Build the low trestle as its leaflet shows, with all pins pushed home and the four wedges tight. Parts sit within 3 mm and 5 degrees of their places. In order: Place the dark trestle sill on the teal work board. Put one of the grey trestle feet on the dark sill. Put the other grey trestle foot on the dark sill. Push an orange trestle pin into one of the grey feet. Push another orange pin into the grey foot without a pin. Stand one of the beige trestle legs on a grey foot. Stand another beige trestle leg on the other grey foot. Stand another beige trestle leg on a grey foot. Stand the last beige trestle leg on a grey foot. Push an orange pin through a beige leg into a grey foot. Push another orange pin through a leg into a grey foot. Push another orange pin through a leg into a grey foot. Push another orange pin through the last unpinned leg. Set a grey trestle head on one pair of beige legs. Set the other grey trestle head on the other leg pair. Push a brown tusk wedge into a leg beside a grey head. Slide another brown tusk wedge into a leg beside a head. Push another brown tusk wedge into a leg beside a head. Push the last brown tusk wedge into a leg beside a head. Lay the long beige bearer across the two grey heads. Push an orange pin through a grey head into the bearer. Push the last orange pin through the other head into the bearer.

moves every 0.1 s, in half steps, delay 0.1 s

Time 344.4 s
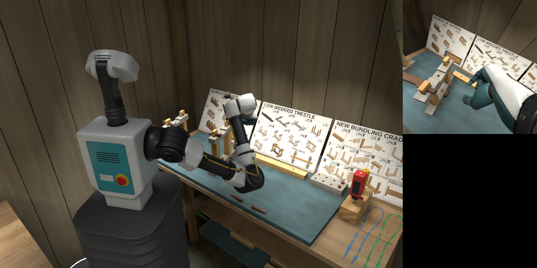C527 R544656570470593522559500581015t515526624i515568626m506543574r490540566l479539559e537666480

B510518426
B510516432
B509514439
B507512449
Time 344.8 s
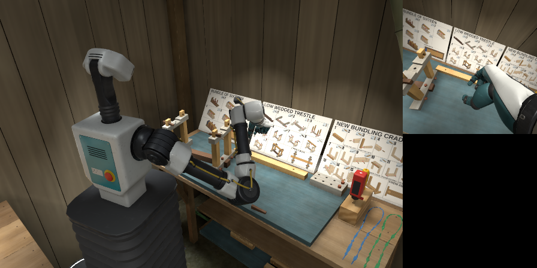C527 R555656551475593528574500567015t515526624i515568626m506543574r490540566l479539559e529665463

B506510459
B504507472
B502504485
hold
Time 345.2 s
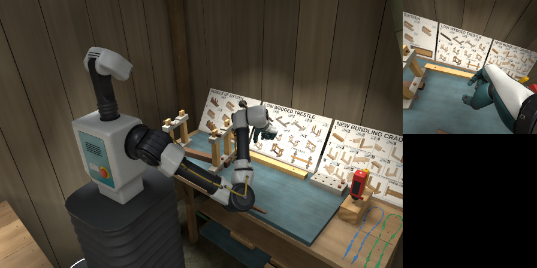C527 R559656542477593530580500560015t515526624i515568626m506543574r490540566l479539559e525665457

hold
hold
R480512489502500501500 B500500500
R464532478505498503500
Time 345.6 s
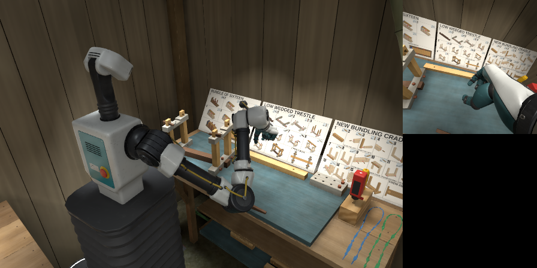C527 R558657541477592531580500560015t515526624i515568626m506543574r490540566l479539559e525665454

R455554468505498503500
R457566467505498503500
R460574471503498503500
R465578475503498503500
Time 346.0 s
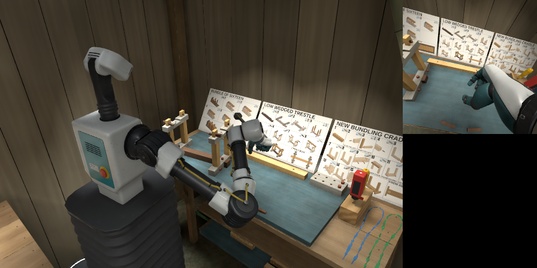C527 R550670534475591533579500561015t515526624i515568626m506543574r490540566l479539559e525651428

R467578481503498503500e510380430
R468576485503498503500e502424460
R468582483503498503500e474508470
R468590476503498503500e442588476
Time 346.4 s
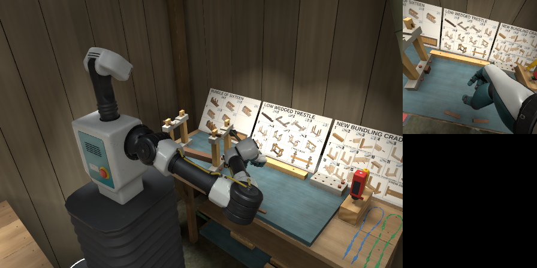C527 R544685530473590534579500562015t515526624i515568626m506543574r490540566l479539559e524638418

R465596475503498503500e416626480
R463602476503498503500
R464606478503498503500
R474592485
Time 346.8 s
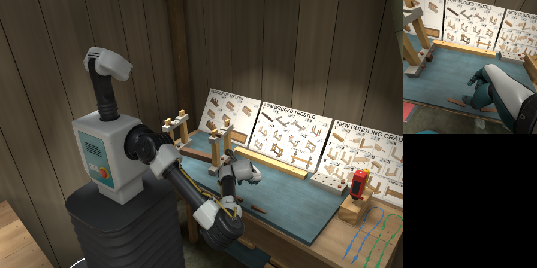C527 R538706525470588536578500563015t515526624i515568626m506543574r490540566l479539559e506663415

R488568495
R496536501
hold
R499500502
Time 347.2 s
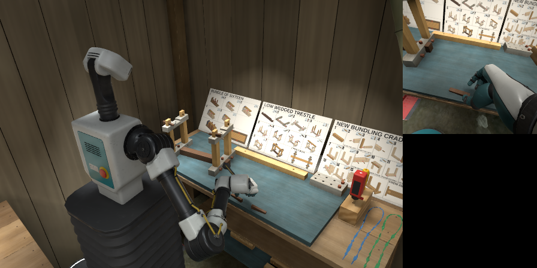C527 R536715524470588536578500563015t515526624i515568626m506543574r490540566l479539559e497672417

hold
hold
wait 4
R501500504
hold
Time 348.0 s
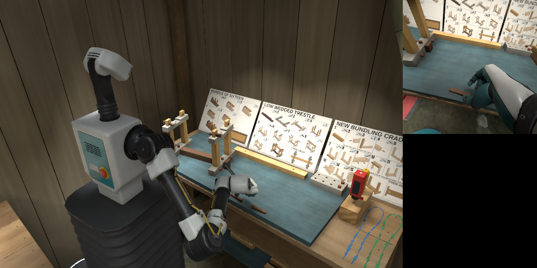C527 R536715524470588536578500563015t515526624i515568626m506543574r490540566l479539559e496673418

hold
hold
R501520504
R501540504
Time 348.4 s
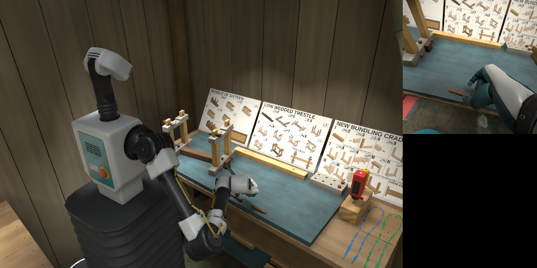C527 R536715524470588536578500563015t515526624i515568626m506543574r490540566l479539559e495674418

R501544502
R499534502
R499518502
hold
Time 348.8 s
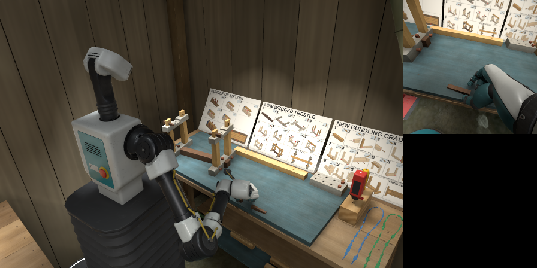C527 R536723524470588536578500563015t515526624i515568626m506543574r490540566l479539559e490679422

hold
hold
Rt500504500i500494500
hold
Rt500504500i500493499
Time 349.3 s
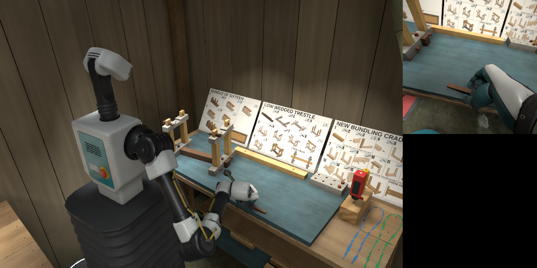C527 R537724524470588536578500563010t515529624i515564626m506543574r490540566l479539559e490679422

Rt500504500i501493500
hold
Rt500504500i501495500
Rt500504500i501494500
